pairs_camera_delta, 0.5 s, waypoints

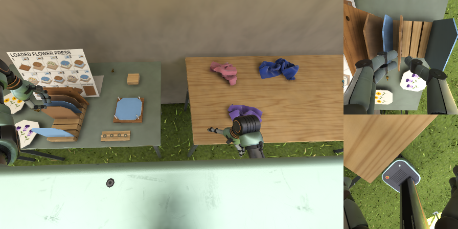R 276 143 720, 1 45 89, 77 57 -29, 126, tips 0 -98 130, 12 96 133, -12 96 132. L -639 -55 694, 0 45 89, 1 89 -45, 14, tips 0 16 146, 12 -14 147, -12 -15 147. Base. Camera 803, 0 -45 -89

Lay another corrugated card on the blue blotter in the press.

R: position x=+0 y=+0 z=+0 index index_x=+0 index_y=+1 index_z=-1 middle middle_x=+0 middle_y=+1 middle_z=-1 | L: position x=+1 y=+16 z=+40 rotation rx=+0.4 ry=+0.0 rz=-0.1 grip=+1 thumb thumb_x=+0 thumb_y=+1 thumb_z=+0 index index_x=+0 index_y=-1 index_z=+0 middle middle_x=+0 middle_y=-1 middle_z=+0 | base forward=+0 left=+0 turn_left=+0.0
